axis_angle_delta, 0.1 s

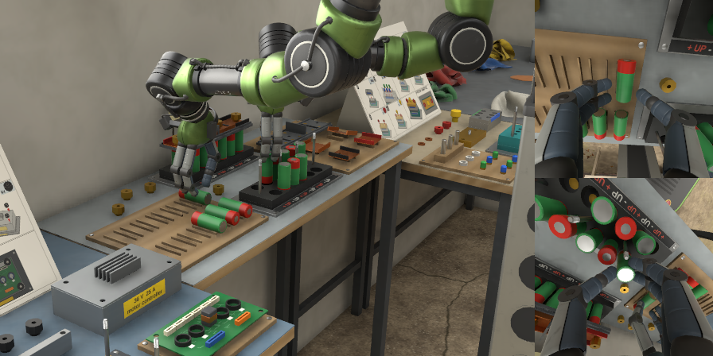R 438 -89 943, 1 2 -100, -53 85 1, 16, tips 0 -17 145, 12 15 146, -12 18 147. L 534 32 899, 0 1 -100, -18 -98 -1, 33, tips 0 26 145, 12 -25 147, -12 -25 147. Base. Camera -150 1258 1463, 37 -85 -37, -91 -41 2

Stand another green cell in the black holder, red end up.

right position: 0.0 0.0 -0.6; rotation: -0.72 -0.68 -0.15 0.1; gripper: 0.2; thumb: 0.0 1.1 -0.4; index: 0.0 -0.9 -0.3; middle: 0.0 -1.1 -0.4
left position: 0.0 0.0 -0.7; rotation: -0.29 0.07 0.96 0.5; gripper: 3.3; thumb: 0.0 0.0 0.0; index: 0.0 0.0 0.0; middle: 0.0 0.0 0.0
base: 0.0 0.0 0.0
